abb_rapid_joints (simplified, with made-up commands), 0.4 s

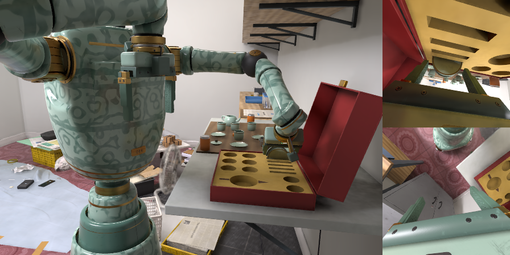R joints 111 43 -82 124 -116 121 -139, 384 -156 260, 0 0 -100, 0 100 0, 110. L joints 101 26 -123 76 136 -130 -147, 495 324 69, -33 63 -70, -89 -46 0, 83. Torso joints 288. Base. Camera 823 -562 362, -61 76 -23, 78 63 1
T_ROB_R: MoveAbsJ [111.1,43.1,-82.3,124.3,-115.7,121.5,-138.9], v10, fine, tool0;
T_ROB_R: g_MoveTo 110.0;
T_ROB_L: MoveAbsJ [100.9,25.8,-122.8,75.8,135.8,-129.9,-146.8], v10, fine, tool0;
T_ROB_L: g_MoveTo 83.4;
Set_torso [287.7];
Set_base [0.0,0.0,0.0];

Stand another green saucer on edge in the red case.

T_ROB_R: MoveAbsJ [111.1,43.0,-82.3,124.3,-115.8,121.5,-138.8], v10, fine, tool0;
T_ROB_L: MoveAbsJ [107.7,30.1,-125.1,81.4,142.7,-132.9,-143.6], v150, fine, tool0;
Set_base [0.1,-0.1,0.0];
